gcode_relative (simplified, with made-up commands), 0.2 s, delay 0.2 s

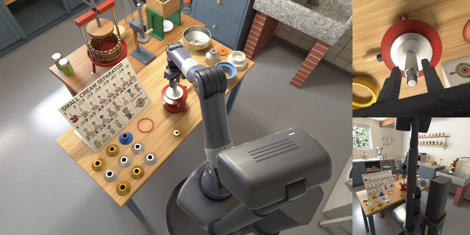R 526 -247 190, 1 0 -100, 1 100 0, 36. Base. Camera 17 348 1155, 33 -39 -86, -76 -65 1

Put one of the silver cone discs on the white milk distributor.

G91 G1 X-3.1 Y25.3 Z14.6 A0.0 B0.0 C0.0 S54.2
